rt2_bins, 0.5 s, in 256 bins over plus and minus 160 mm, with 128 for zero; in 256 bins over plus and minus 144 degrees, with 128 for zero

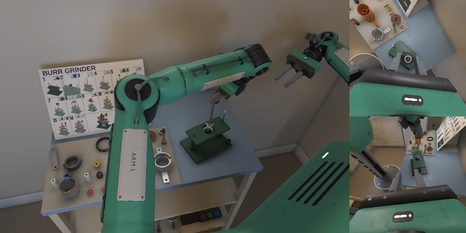R 665 -347 303, -31 82 -47, 93 36 1, 36. L 641 -81 277, 30 35 -89, 77 -63 1, 37. Base. Camera 26 197 841, 69 -15 -71, -18 -98 3

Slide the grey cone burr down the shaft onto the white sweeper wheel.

0 128 128 128 128 128 128 172 128 128 120 128 128 128 252 128 128 128
